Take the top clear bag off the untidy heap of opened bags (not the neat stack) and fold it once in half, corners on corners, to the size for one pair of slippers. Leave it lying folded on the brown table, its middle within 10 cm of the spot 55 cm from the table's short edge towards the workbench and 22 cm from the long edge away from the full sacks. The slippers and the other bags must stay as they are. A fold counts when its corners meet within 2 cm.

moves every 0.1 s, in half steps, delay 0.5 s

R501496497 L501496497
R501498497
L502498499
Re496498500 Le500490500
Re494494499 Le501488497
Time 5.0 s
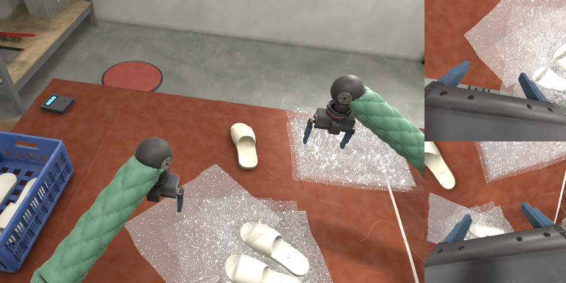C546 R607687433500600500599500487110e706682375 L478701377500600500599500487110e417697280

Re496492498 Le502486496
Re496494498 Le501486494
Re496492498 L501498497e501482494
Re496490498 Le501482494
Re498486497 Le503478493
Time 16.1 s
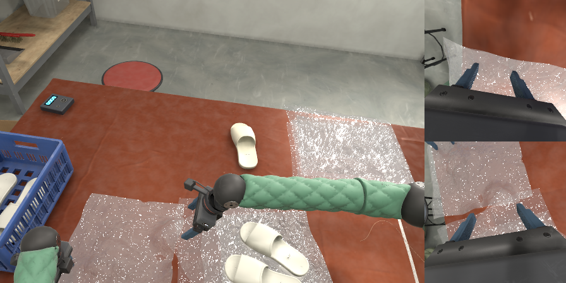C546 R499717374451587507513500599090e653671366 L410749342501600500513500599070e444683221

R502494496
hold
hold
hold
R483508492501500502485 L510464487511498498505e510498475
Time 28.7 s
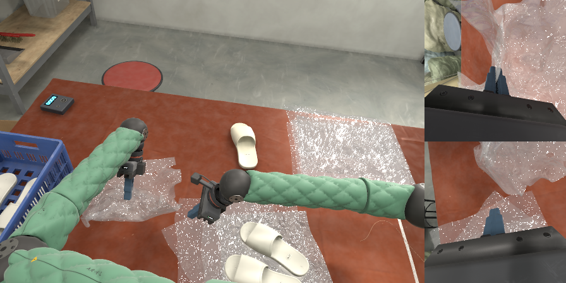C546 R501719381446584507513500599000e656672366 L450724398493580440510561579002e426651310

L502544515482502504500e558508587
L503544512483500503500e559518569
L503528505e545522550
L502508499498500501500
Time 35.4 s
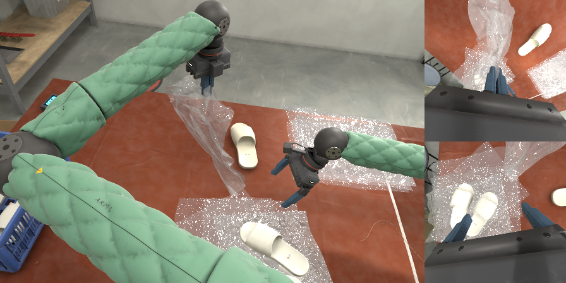C546 R566698394453588493487500599110e714652365 L508642433500600500582500557002e430611337

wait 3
R501496497e494504506 Le507512512
Re494508506
Re494514506 L502494499e508520514
Re494514506 Le508522514
Re494518506 Le508526514
Re494518506 L502494496e508526514
Re494520509 Le509528515
Re494522509 Le509532515
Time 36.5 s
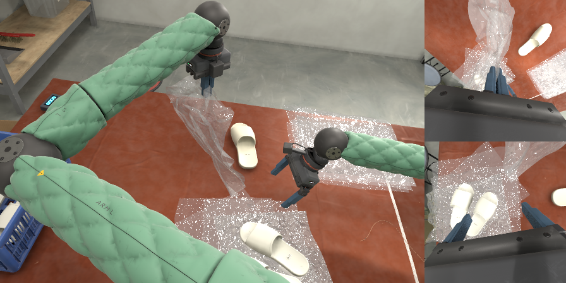C546 R566698394453588493487500599110e714652366 L508642433500600500582500557002e430613337

R502496499e494524509 Le510534517
R502494499e494524509 Le510534517
Re494526509 Le510536517
Re494524509 Le513536518
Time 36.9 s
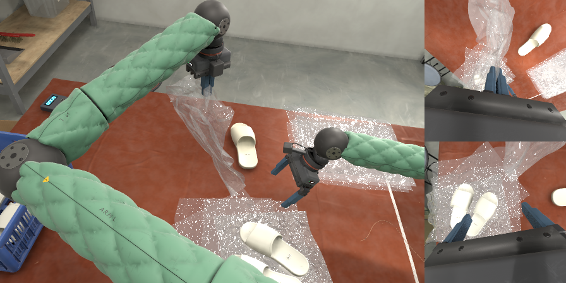C546 R566698394453588493487500599110e715655367 L508642433500600500582500557002e431617338

Re494524509 Le513534518
Re494524509 Le513532518
Re491526508 Le513534518
Re493526507 Le513534518
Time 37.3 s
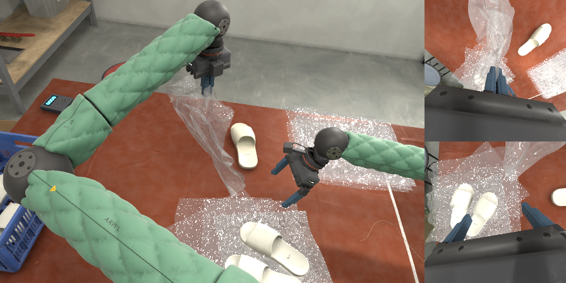C546 R566698394453588493487500599110e715659369 L508642433500600500582500557002e432623340

Re493524507 Le512532516
Re493522507 Le512530516
R501498497e493522507 L502498496e512530516
Re493522507 Le512526516
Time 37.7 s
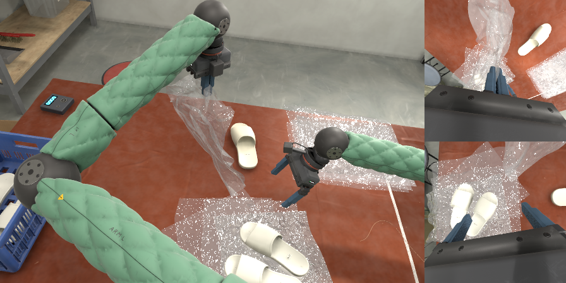C546 R566698394453588493487500599110e715663370 L508642433500600500582500557002e433630342

Re491518505 Le511520514
Re493516504 Le509514511
hold
Re494514501 L501498497e506506506
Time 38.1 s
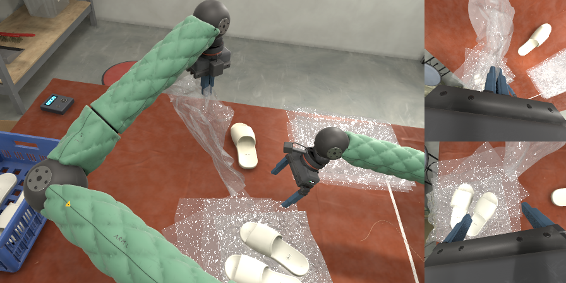C546 R566698394453588493487500599110e714667372 L508642433500600500582500557002e435636344

R502498499e494512501 Le506504506
hold
hold
hold
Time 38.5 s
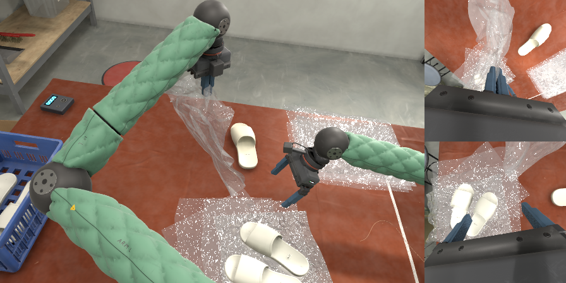C546 R566698394453588493487500599110e714670373 L508642433500600500582500557002e436639345

R501498497
hold
hold
hold
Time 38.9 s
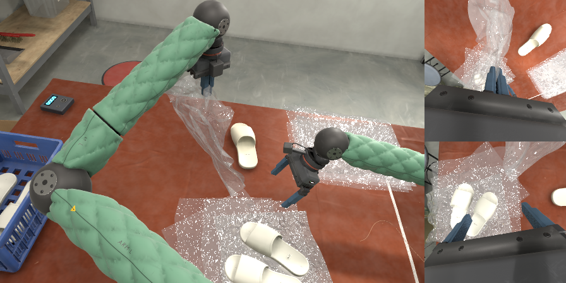C546 R567698394453588493487500599110e714671373 L508642433500600500582500557002e436640345

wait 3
L548502498500510500500e518484522
L588510502500520500500e530458533
L589526511503522498500e526458526
L559542516505518492500e513486513
L511552503508510483500e480524479
L472554485511502477500e451542443
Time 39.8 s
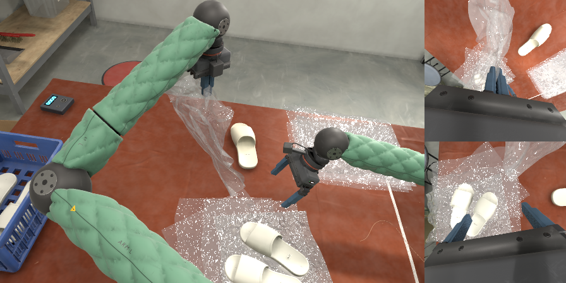C546 R566698394453588493487500599110e714671373 L509642433500600500583500556002e436640345

L441544468512500474500e437538417
L430532463510502475500e439532408
L438522468508500479500e452532422
L448514473507500484500
